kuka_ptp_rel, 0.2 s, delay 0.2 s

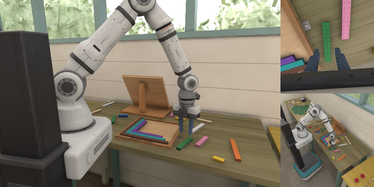R joints 64 38 116 0 26 -37, 268 -427 71, 0 0 -100, -45 -89 0, 34. Torso joints 565. Base. Camera -539 -412 440, 94 23 -24, 23 -97 -2

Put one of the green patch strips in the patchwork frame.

PTP_REL {A1 0.06, A2 1.60, A3 -0.36, A4 0.20, A5 -1.13, A6 0.01}
